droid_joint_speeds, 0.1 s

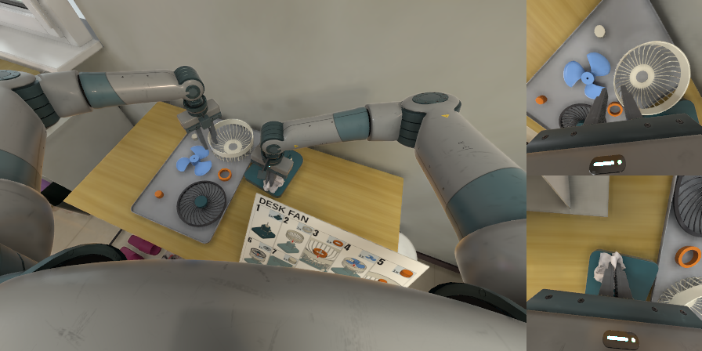R joints 73 13 -107 102 -112 74 118, 483 19 822, 1 1 -100, 40 92 1, 4. L joints 76 44 -96 99 77 -76 100, 596 262 885, 0 0 -100, 68 -74 0, 32. Torso joints 803. Base. Head 6 60. Camera 121 8 1511, 49 5 -87, 10 -99 0

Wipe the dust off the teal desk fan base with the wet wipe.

[0.00, 0.01, 0.00, 0.01, 0.00, 0.00, 0.00, 1.00, 0.00, 0.00, 0.00, 0.00, 0.00, 0.00, 0.00, 0.75, 0.000, 0.000, 0.000, 0.00, 0.00, 0.00]
